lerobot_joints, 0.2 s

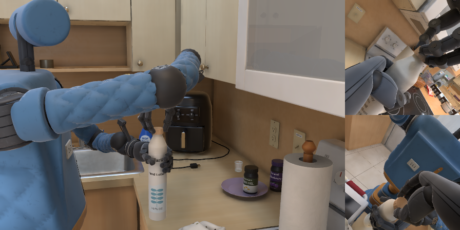R joints 103 9 -86 78 135 -111 -107, 377 -32 345, 0 1 -100, -99 -11 0, 24, tips 17 25 123, 25 64 125, 6 67 125, -14 59 121. L joints 33 35 -64 130 -1 -31 130, 375 -60 251, -4 -99 -13, -100 4 0, 16, tips 17 -28 122, 25 -65 122, 6 -56 123, -14 -64 120. Torso joints 499. Camera 213 -940 570, 22 96 -20, 97 -22 0
{"right_j1.pos": 102.7, "right_j2.pos": 9.2, "right_j3.pos": -85.9, "right_j4.pos": 78.1, "right_j5.pos": 135.0, "right_j6.pos": -111.4, "right_j7.pos": -107.3, "right_grip.pos": 25, "right_thumb_x.pos": 16.7, "right_thumb_y.pos": 24.7, "right_thumb_z.pos": 123.5, "right_index_x.pos": 25.1, "right_index_y.pos": 64.0, "right_index_z.pos": 124.7, "right_middle_x.pos": 5.6, "right_middle_y.pos": 66.6, "right_middle_z.pos": 125.1, "right_ring_x.pos": -13.7, "right_ring_y.pos": 59.3, "right_ring_z.pos": 121.2, "left_j1.pos": 33.0, "left_j2.pos": 35.5, "left_j3.pos": -64.4, "left_j4.pos": 129.8, "left_j5.pos": -0.7, "left_j6.pos": -31.0, "left_j7.pos": 129.6, "left_grip.pos": 17, "left_thumb_x.pos": 17.1, "left_thumb_y.pos": -27.6, "left_thumb_z.pos": 121.6, "left_index_x.pos": 25.2, "left_index_y.pos": -64.7, "left_index_z.pos": 122.5, "left_middle_x.pos": 5.6, "left_middle_y.pos": -56.3, "left_middle_z.pos": 123.2, "left_ring_x.pos": -14.1, "left_ring_y.pos": -64.0, "left_ring_z.pos": 119.7, "t1.pos": 499.4}

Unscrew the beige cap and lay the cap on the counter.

{"right_j1.pos": 112.0, "right_j2.pos": 3.4, "right_j3.pos": -98.2, "right_j4.pos": 76.1, "right_j5.pos": 138.3, "right_j6.pos": -114.9, "right_j7.pos": -131.9, "right_grip.pos": 9, "right_thumb_x.pos": 20.0, "right_thumb_y.pos": 55.6, "right_thumb_z.pos": 112.7, "right_index_x.pos": 23.2, "right_index_y.pos": 45.9, "right_index_z.pos": 117.9, "right_middle_x.pos": 5.6, "right_middle_y.pos": 53.6, "right_middle_z.pos": 120.1, "right_ring_x.pos": -13.3, "right_ring_y.pos": 60.0, "right_ring_z.pos": 121.2, "left_j1.pos": 33.4, "left_j2.pos": 35.4, "left_j3.pos": -64.7, "left_j4.pos": 130.0, "left_j5.pos": -0.7, "left_j6.pos": -31.5, "left_j7.pos": 129.3, "left_grip.pos": 2, "left_thumb_x.pos": 19.1, "left_thumb_y.pos": -51.5, "left_thumb_z.pos": 114.7, "left_index_x.pos": 25.2, "left_index_y.pos": -55.9, "left_index_z.pos": 120.6, "left_middle_x.pos": 5.6, "left_middle_y.pos": -49.7, "left_middle_z.pos": 120.9, "left_ring_x.pos": -14.2, "left_ring_y.pos": -59.0, "left_ring_z.pos": 118.1, "t1.pos": 499.0}
